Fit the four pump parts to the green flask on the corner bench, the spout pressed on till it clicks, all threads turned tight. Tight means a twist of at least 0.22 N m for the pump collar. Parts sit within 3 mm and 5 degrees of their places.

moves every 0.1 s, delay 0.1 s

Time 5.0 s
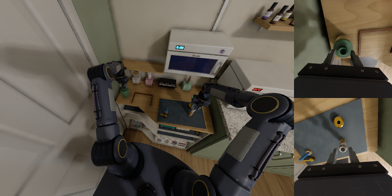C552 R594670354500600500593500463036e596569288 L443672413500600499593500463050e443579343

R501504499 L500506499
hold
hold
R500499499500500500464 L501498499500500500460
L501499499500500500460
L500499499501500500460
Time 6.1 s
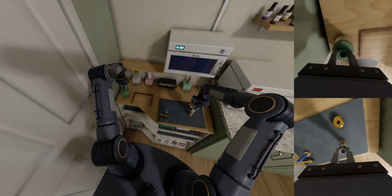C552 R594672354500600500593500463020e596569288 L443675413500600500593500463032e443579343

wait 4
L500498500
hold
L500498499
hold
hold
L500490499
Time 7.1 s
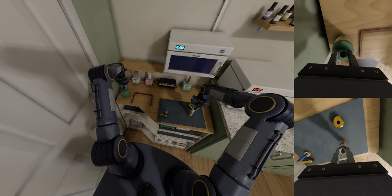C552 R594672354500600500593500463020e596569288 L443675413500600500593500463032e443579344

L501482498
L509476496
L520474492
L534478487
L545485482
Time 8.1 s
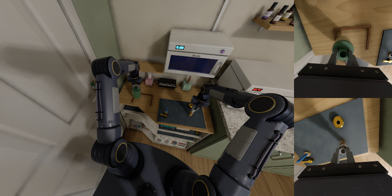C552 R594672354500600500593500463020e596569288 L479663400500600500593500463032e458564336

L551499480
L552500480
L553501480
L552501480
L552501479
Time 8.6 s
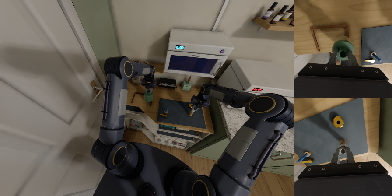C552 R594672354500600500593500463020e595569288 L508665390500600500593500463032e473563334

L552501480
L552502480
L551502481
L550502480
L547502482
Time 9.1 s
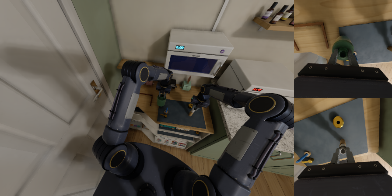C552 R593672354500600500593500463020e595569288 L538667379500600499593500463032e489567331

L543502483
L534503486
L525503490
L516504494
L508506496
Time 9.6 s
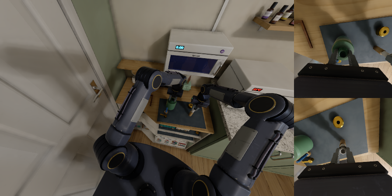C552 R593672354500600500593500463020e595569288 L553670374500600500593500463032e500572329

L502506498
L500505499
L499502499
hold
hold
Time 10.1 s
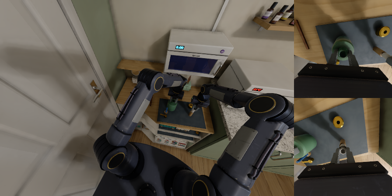C552 R593672354500600500593500463020e595569288 L554673373500600500593500463032e502574329

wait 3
L498498500
L498499500
hold
L499499499
hold
L499500499500500500514
hold
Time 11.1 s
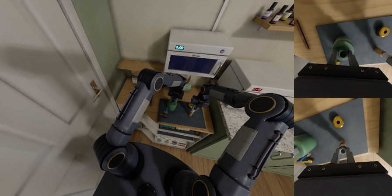C552 R593672354500600500593500463020e595569289 L554673373500600500593500463032e502574330

hold
hold
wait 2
R499498499 L499498499
R499492499 L499492499
R499483499 L498483499
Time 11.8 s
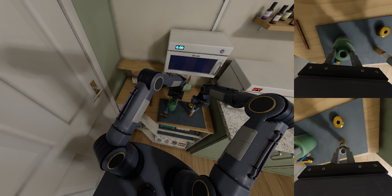C552 R593672354500600500593500463020e595569288 L553673373500600499593500463046e501574329

R500468499e501490490 L491475500
R499456499 L482470501
R495450501 L468470503
R490450504 L456473504
R479454510 L449476506
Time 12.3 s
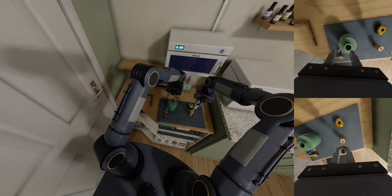C552 R592648355500600500593500463020e593560282 L541657375500600500593500463046e490562327

R467465515 L448480506
R459480519 L448483506
R455492522 L449484505
R453500523 L447484505
R455504521 L449485505
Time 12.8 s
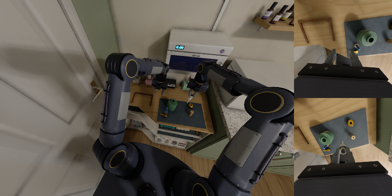C552 R573638364500600499593500463020e581561290 L515649378501600500593499463046e471551323

R461506518 L455488504
R468507514 L463490503
R477507510 L473493502
R484507507 L481495501
R491507504 L490497500
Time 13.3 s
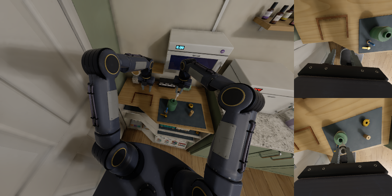C552 R555642373500600499593500463020e572567298 L494643380501600500593499463046e460548319

R497506501
hold
R501500498
hold
hold
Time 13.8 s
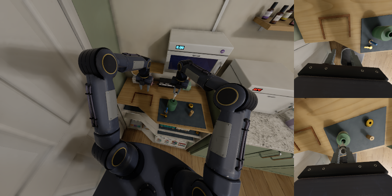C552 R554644373500600500593500463020e571568299 L494643380500600499593500463046e460548319

hold
hold
hold
L501499498
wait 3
R501506498
R502514497
R502525497e506510506
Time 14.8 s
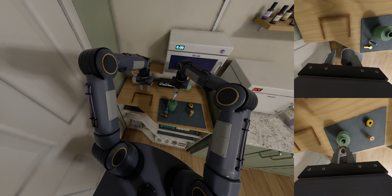C552 R554647373500600500593500463020e572568299 L494643380500600499593500463046e460548319

R501534498
R500534499
R500528498
R500522498
R500520499
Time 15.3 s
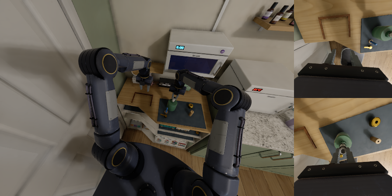C552 R554664373500600500593500463020e573574303 L494643380500600499593500463046e460548319

R500514499
R500509499
R500504499
hold
hold
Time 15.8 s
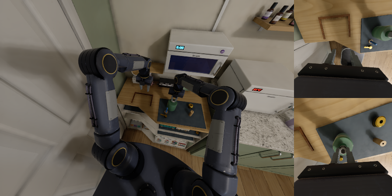C552 R554668373500600500593500463020e573577304 L494643380500600499593500463046e460548319

R500499499
hold
hold
hold
R500499499500500500511
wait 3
R500498499
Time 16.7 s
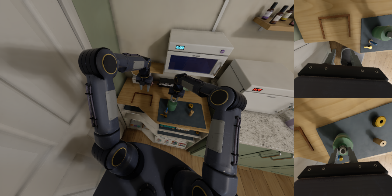C552 R554668373500600499593500463031e573577304 L494643380500600499593500463046e460548319

R500493499
R498489496
R491490490
R484495483500500500497
R478502478
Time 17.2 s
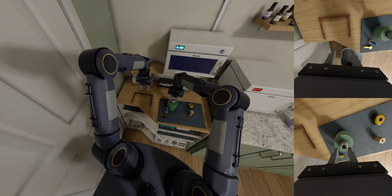C552 R549665368500600500593500463031e572572302 L494643380500600499593500463046e460548319

R477509476
R480514479
R487516486
R493516492
R497514496
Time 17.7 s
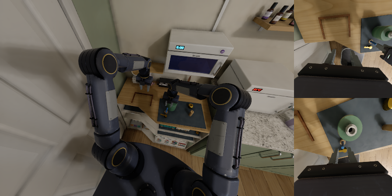C552 R542672361500600500593500463028e569570301 L494643380500600499593500463046e460548319

R499510498
R500505498
hold
hold
R501504499
R501508499
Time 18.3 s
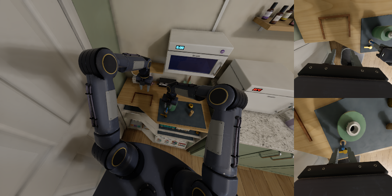C552 R541676360500600500593500463028e568572303 L494643380500600499593500463046e460548319

R500512499
R500513499
R501511499
R500507499
R500503499
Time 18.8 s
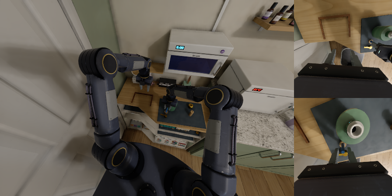C552 R541682360500600499593500463028e568575305 L494643380500600499593500463046e460548319

hold
hold
R500499499500500500472
hold
hold
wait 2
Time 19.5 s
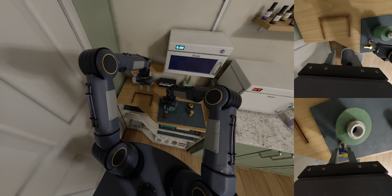C552 R541682360500600499593500463012e568575305 L494643380500600499593500463046e460548319

hold
hold
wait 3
R500492499
R500483499
R501469499
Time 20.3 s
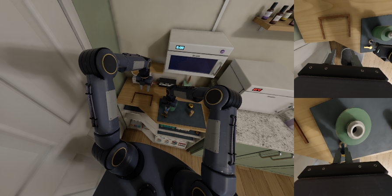C552 R541679360500600500593500463011e568573303 L494643380500600499593500463046e460548319

R503457501
R506450505e508483487
R510451509
R516458514
R519467517
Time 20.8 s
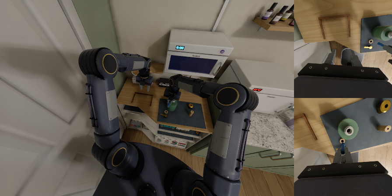C552 R546655365500600500593500463011e571565297 L494644380500600499593500463046e460548320

R519477518
R517485516
R513494512
R510500508
R505504504
